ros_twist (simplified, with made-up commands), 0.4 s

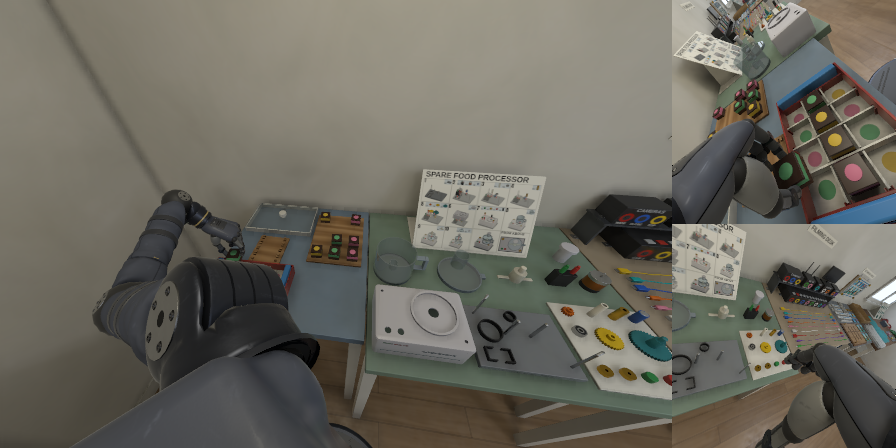R 541 -155 352, 0 0 -100, 100 0 0, 96, tips 15 -12 123, 21 106 124, 4 106 125, -13 107 122, -28 104 102. L 113 669 95, 1 0 -100, -80 60 0, 22, tips 15 -21 124, 14 -71 125, 7 -43 69, -10 -41 61, -22 -40 55. Base. Head 54 41. Camera 99 68 660, 44 61 -66, 81 -59 0

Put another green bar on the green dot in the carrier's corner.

right_twist: {linear: {x: 0.000, y: 0.000, z: 0.000}, angular: {x: 0.00, y: 0.00, z: 0.00}}
right_gripper: {position: 0.096}
right_thumb: {thumb_x: 0.000, thumb_y: 0.000, thumb_z: 0.000}
right_index: {index_x: 0.000, index_y: 0.000, index_z: 0.000}
right_middle: {middle_x: 0.000, middle_y: 0.000, middle_z: 0.000}
right_ring: {ring_x: 0.000, ring_y: 0.000, ring_z: 0.000}
right_little: {little_x: 0.000, little_y: 0.000, little_z: 0.000}
left_twist: {linear: {x: -0.057, y: 0.000, z: -0.018}, angular: {x: 0.00, y: 0.00, z: -0.23}}
left_gripper: {position: 0.007}
left_thumb: {thumb_x: 0.000, thumb_y: 0.000, thumb_z: 0.000}
left_index: {index_x: 0.000, index_y: 0.000, index_z: 0.000}
left_middle: {middle_x: 0.000, middle_y: 0.000, middle_z: 0.000}
left_ring: {ring_x: 0.000, ring_y: 0.000, ring_z: 0.000}
left_little: {little_x: 0.000, little_y: 0.000, little_z: 0.000}
cmd_vel: {linear: {x: 0.000, y: 0.000}, angular: {z: 0.000}}
head: {pan: 0.00, tilt: 0.00}
